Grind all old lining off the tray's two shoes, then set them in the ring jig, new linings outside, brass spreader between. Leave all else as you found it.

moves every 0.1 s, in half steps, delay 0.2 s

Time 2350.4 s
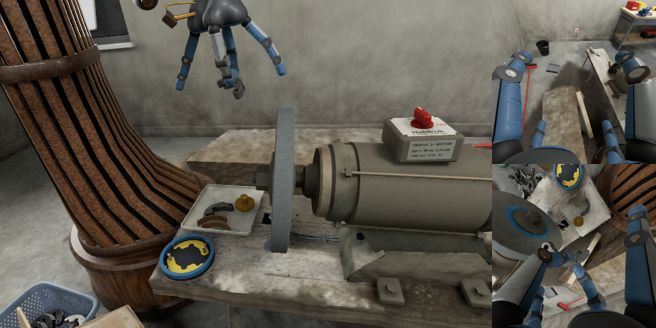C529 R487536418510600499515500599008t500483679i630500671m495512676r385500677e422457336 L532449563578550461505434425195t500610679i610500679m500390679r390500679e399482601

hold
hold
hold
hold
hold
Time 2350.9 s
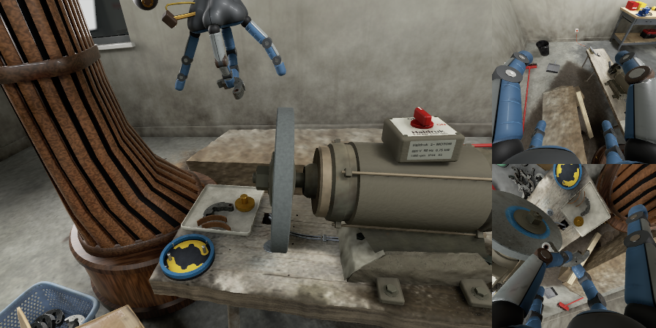C529 R487536418510600499515500599008t500483679i630500671m495512676r385500677e422457336 L532449563578550461505434425195t500610679i610500679m500390679r390500679e399482601

hold
hold
hold
hold
Rm503485491
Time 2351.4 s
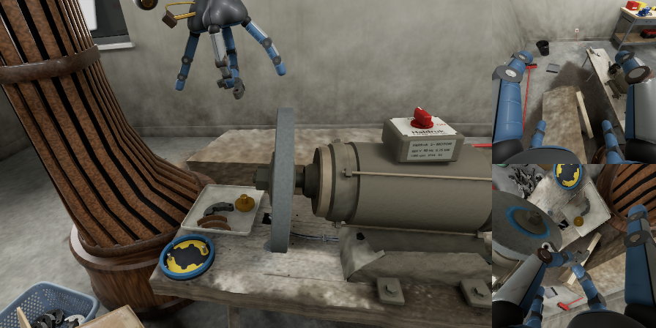C529 R487536418510600499515500599008t500483679i630500671m495512676r385500677e422457336 L532449563578550461505434425195t500610679i610500679m500390679r390500679e399482601

hold
hold
hold
hold
hold
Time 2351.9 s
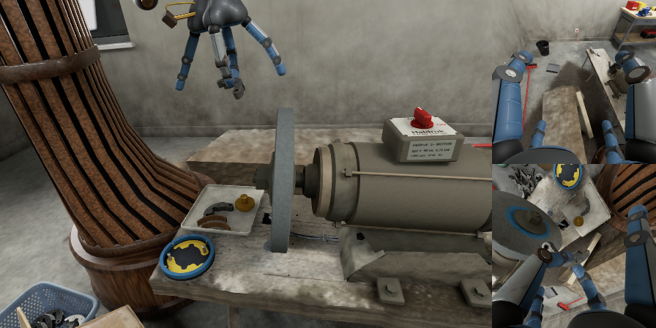C529 R487536418510600499515500599008t500483679i630500671m495512676r385500677e422457336 L532449563578550461505434425195t500610679i610500679m500390679r390500679e399482601

hold
hold
hold
hold
Rt501520487
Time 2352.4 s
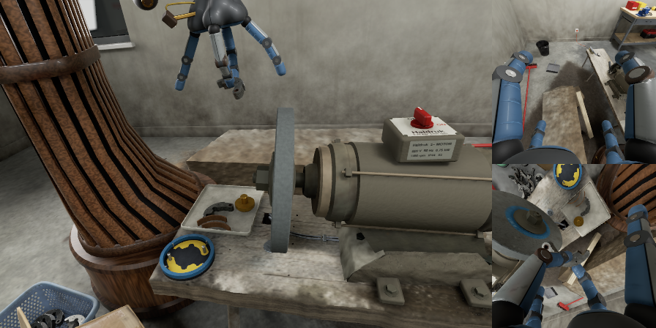C529 R487536418510600499515500599008t500483679i630500671m495512676r385500677e422457336 L532449563578550461505434425195t500610679i610500679m500390679r390500679e399482601

hold
hold
hold
hold
hold
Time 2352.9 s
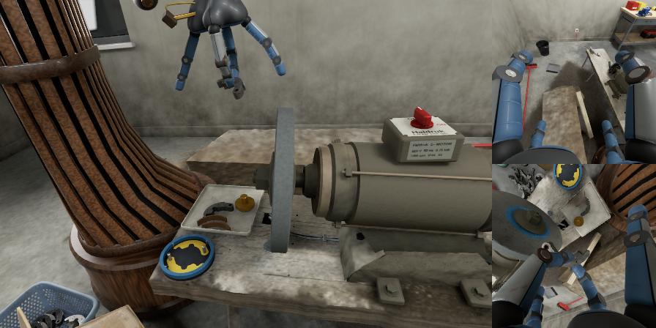C529 R487536418510600499515500599008t500484678i630500671m495512676r385500677e422457336 L532449563578550461505434425195t500610679i610500679m500390679r390500679e399482601

hold
hold
hold
hold
hold
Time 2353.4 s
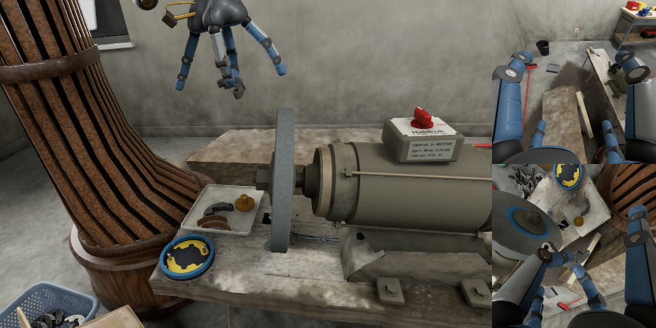C529 R487536418510600499515500599008t500484678i630500671m495512676r385500677e422457336 L532449563578550461505434425195t500610679i610500679m500390679r390500679e399482601

hold
hold
hold
Rm502485492
hold
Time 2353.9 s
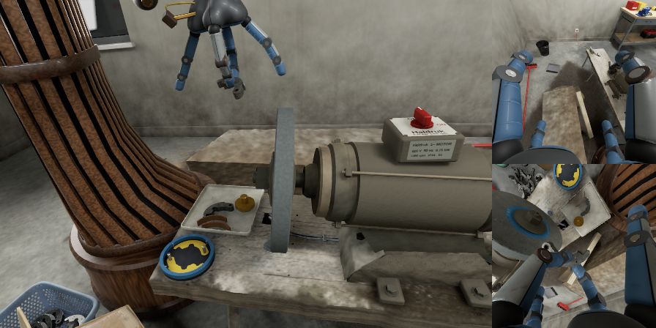C529 R487536418510600499515500599008t500484678i630500671m495512676r385500677e422457336 L532449563578550461505434425195t500610679i610500679m500390679r390500679e399482601

hold
hold
hold
hold
hold
